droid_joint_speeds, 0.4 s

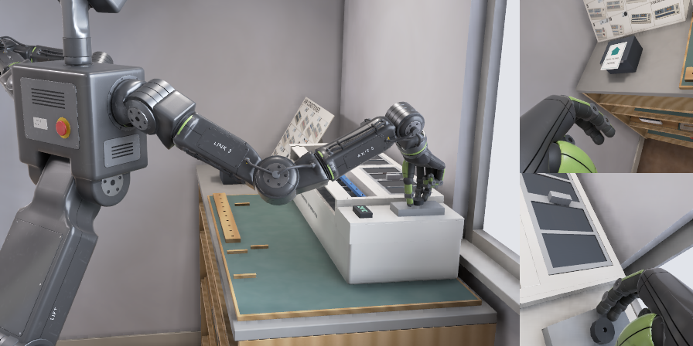R joints 23 59 30 65 55 -87 -33, 416 -679 197, 0 0 -100, 100 -8 0, 36, tips 15 22 125, 24 72 125, 7 72 125, -10 40 66, -22 40 59. L joints 123 71 -119 136 65 -69 70, 410 249 249, 1 1 -100, -100 1 -1, 47, tips 15 -16 125, 24 -78 126, 6 -78 126, -10 -40 66, -21 -39 59. Torso joints 450. Base. Camera -948 -1238 639, 78 57 -26, 59 -80 1

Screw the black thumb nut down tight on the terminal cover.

[0.05, 0.01, -0.04, -0.06, -0.01, 0.01, 0.00, 0.93, 0.000, 0.021, -0.005, 0.001, -0.015, -0.001, -0.002, -0.010, -0.001, 0.000, 0.000, 0.000, 0.002, -0.003, 0.002, 0.00, 0.00, 0.00, 0.00, 0.00, 0.00, 0.00, 0.51, 0.000, 0.000, 0.000, 0.000, 0.000, 0.000, 0.000, 0.000, 0.000, 0.000, 0.000, 0.000, 0.000, 0.000, 0.000, 0.000, 0.000, 0.000, 0.000]
